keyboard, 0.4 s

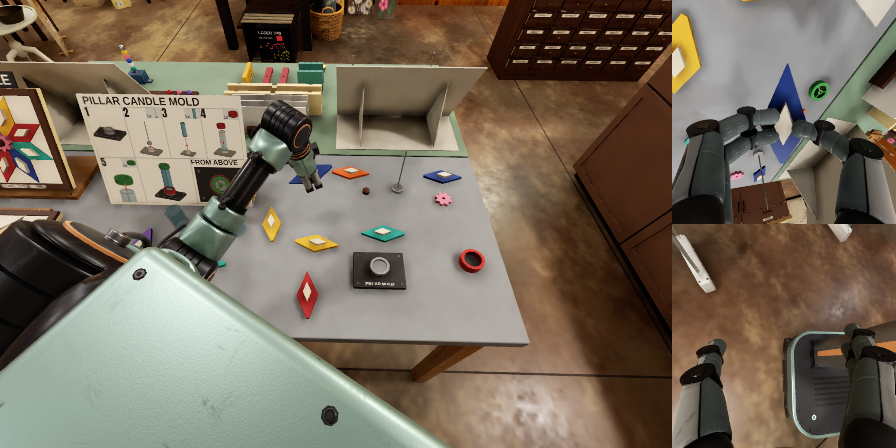R 180 923 -374, -45 78 -43, -84 -22 50, 126, tips 0 -75 146, 12 74 147, -12 74 147. L -68 561 548, 9 92 38, -36 -33 87, 11, tips 0 16 129, 12 -12 131, -12 -12 131. Base. Head 32 55. Camera 1553, 0 82 57, 100 0 0

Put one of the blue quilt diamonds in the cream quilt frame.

L> a51 r42 s10 i2 q14 l4 x11
